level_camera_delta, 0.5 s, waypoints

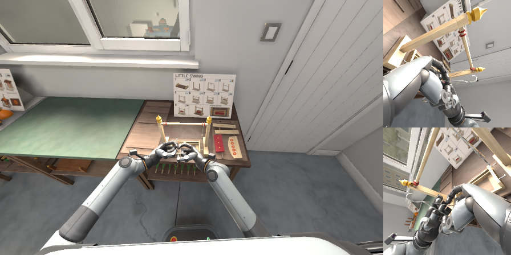R -72 542 327, -100 -2 2, 1 32 95, 19, tips 18 22 108, 26 70 109, 6 44 75, -13 40 67. L -63 516 331, 99 -16 -3, -9 -34 -94, 4, tips 17 -30 108, 25 -57 109, 6 -45 66, -13 -42 59. Base. Camera 1418, 0 74 67, 100 0 0

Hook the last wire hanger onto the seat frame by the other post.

R500500500500500500495t499504500i500498500m500500500r500500500 L500500500500500500496t500496498i500504498m500500500r500500501 B500500500
